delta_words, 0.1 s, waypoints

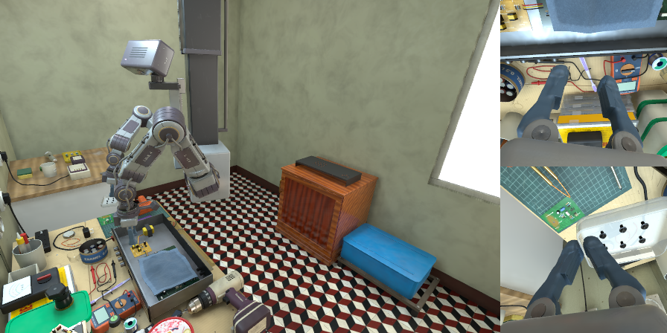R -613 586 1038, -20 98 -7, 34 0 -94, 1. L -379 567 713, 0 100 0, 34 0 -94, 32. Base. Camera 758, 2 38 93, 100 -4 0

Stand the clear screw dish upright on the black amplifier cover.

R right 0 tipaway 0 close 1 L right 0 tipaway 0 B449447366
